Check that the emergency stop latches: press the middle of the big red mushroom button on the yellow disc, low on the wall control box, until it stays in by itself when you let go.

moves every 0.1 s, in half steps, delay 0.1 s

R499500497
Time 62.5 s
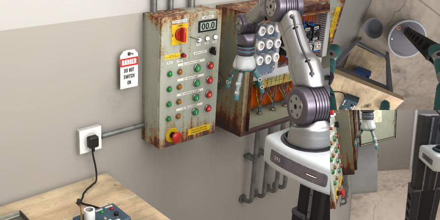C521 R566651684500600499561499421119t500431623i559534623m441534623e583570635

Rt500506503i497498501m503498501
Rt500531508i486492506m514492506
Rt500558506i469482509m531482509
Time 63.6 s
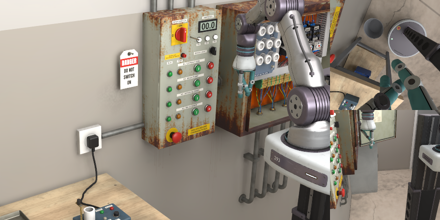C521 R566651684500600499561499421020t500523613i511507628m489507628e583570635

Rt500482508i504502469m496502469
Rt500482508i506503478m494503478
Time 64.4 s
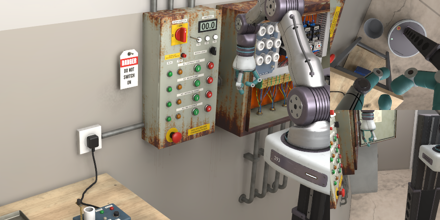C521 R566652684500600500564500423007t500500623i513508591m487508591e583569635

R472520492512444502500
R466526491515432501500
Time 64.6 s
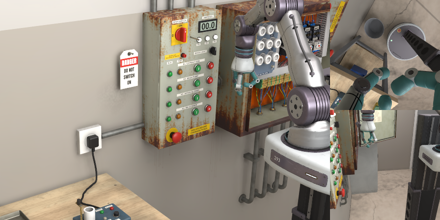C521 R564653684499600502572502430007t500500623i514508591m486508591e582569635

R463528489518426500500
R463530489519422499500
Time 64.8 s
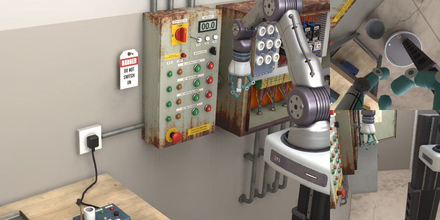C521 R560656683497600508589506455007t500500623i514508591m486508591e580569633

R460530490520422497500
R460530490520422497500
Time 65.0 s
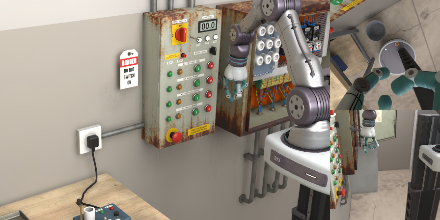C521 R557659682494599513598508482007t500500623i514508591m486508591e579569632

R460530490521422495500
R461530488522422493500
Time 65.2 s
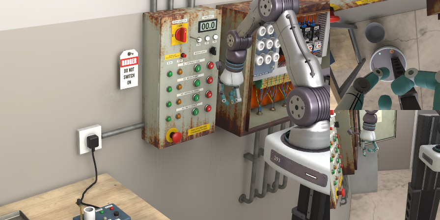C521 R554662682492598517600508502007t500500623i514508591m486508591e578569632

R458530489523422492500
R458530489525422491500
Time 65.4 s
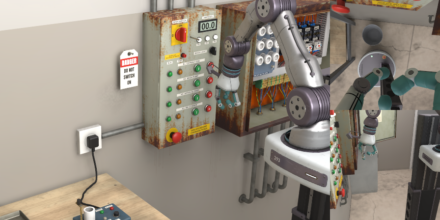C521 R550665681489597521595505530007t500500623i514508591m486508591e576570632

R458530489526424489500
R459532487526424489500
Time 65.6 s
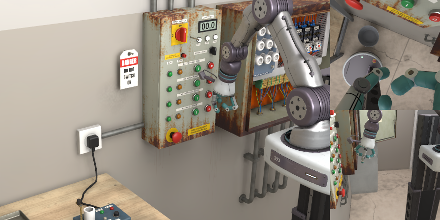C521 R545669680484595527580496560007t500500623i514508591m486508591e573571633

R459532487527426487500
R459532487530426487500
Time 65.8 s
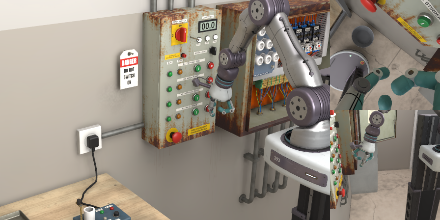C521 R541672680480593531561487578007t500500623i514508591m486508591e570573633

R460530490531426485500
R460532490532426483500
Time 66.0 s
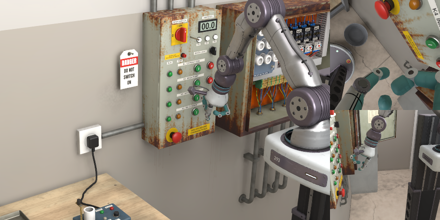C521 R537675679476591535538476589007t500500623i514508591m486508591e567575634

R458532489534428482500
R459532487534430482500
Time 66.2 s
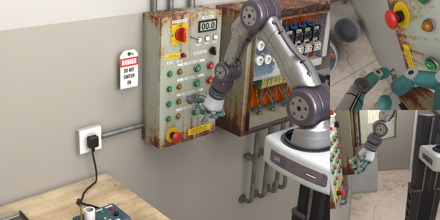C521 R534678678473589537519467592007t500500623i514508591m486508591e566577634

R459530487535430480500
R463530489535434480500
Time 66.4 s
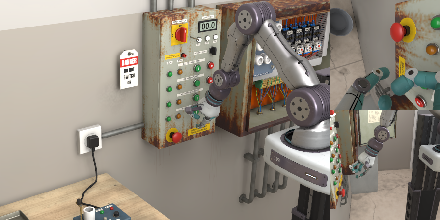C521 R530681678468586540494455589007t500500623i514508591m486508591e563580635

R464526490534442482500
R472522492528454486500
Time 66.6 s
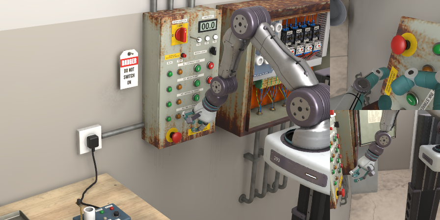C521 R526684677464583543470446579007t500500623i514508591m486508591e560583636

R480516491521468491500
R488508493513480493500
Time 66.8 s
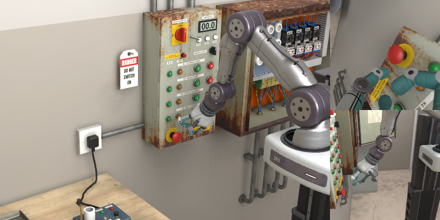C521 R523686676461580545454441566007t500500623i514508591m486508591e558586637

hold
hold
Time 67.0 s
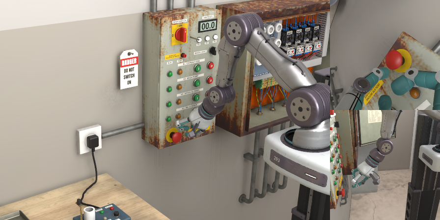C521 R522687676459579546448438559007t500500623i514508591m486508591e556587637

R499500497
hold
R498504499502500501500
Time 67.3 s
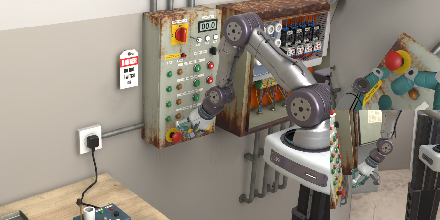C521 R522688676459579546447439559007t500500623i514508591m486508591e556587637

R494520503504500505500
R488536510508500506500
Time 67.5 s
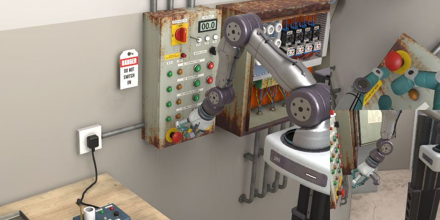C521 R521689676458578547448437558007t500500623i514508591m486508591e556589638

R483540516510500510500
R478530520512500511500
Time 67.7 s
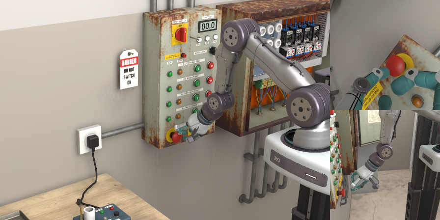C521 R520693678456575549450434556007t500500623i514508591m486508591e554594640

R480516521510500507500
R482504520504500505500
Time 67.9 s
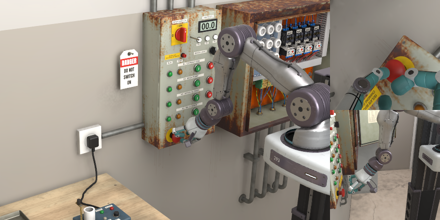C521 R518695680454572551452431554007t500500623i514508591m486508591e553597640

R486498518
R488498514
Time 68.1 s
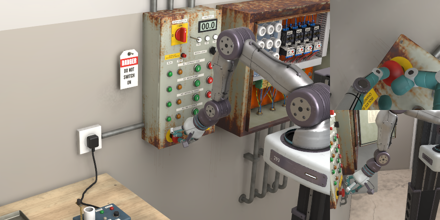C521 R516695682453571552453430553007t500500623i514508591m486508591e552599641

R489498512
R488500514502500501500
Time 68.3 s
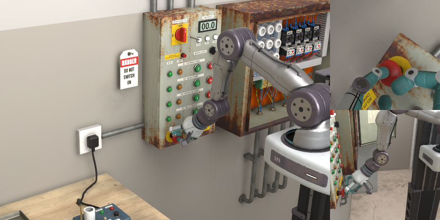C521 R515695683453571552453430553009t500498624i514508591m486508591e552599641

R488502514
Rt500503499
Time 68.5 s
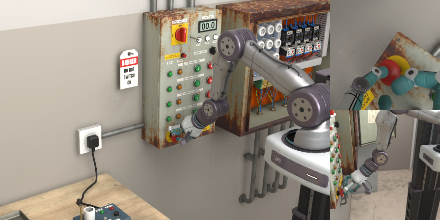C521 R515695684453571552453429553008t500499624i514508591m486508591e552600642

hold
Rt500502499
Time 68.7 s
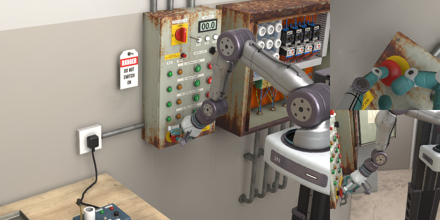C521 R514695684453571553453429553008t500499624i514508591m486508591e552600642

R498502499
R509500482t500503498
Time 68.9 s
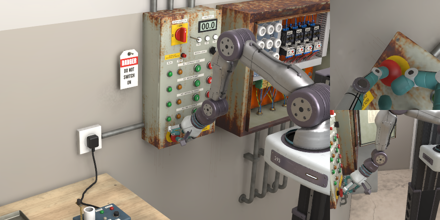C521 R515695684453571553453429553008t500499624i514508591m486508591e552600642

R523498465496500498500
R537484447490498490500t500501500
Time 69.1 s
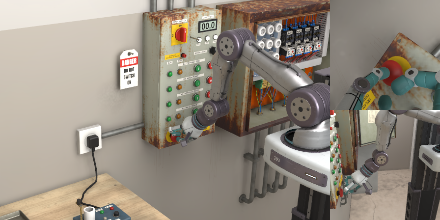C521 R517695681453571552453430553008t500501623i514508591m486508591e553598641

R547470437483498484500t500499500
R550454432479498480500t500499501
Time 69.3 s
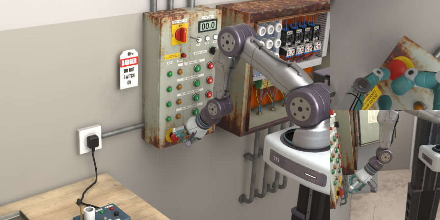C521 R521692675457576548449435556008t500501623i514508591m486508591e554592639

R549448433477498479500
R540452442480498482500
